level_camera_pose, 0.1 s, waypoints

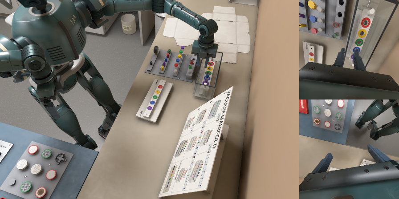R -355 684 529, -1 100 -1, -15 0 99, 110. L 221 849 866, 0 100 0, 95 0 -32, 27. Base. Camera 992, -3 79 61, 100 4 0
R411671382499600499485500599110 L555712467500600500595500468027 B500500500

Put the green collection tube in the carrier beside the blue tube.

R411671382500600500486500599110 L544715476501600500595499468027
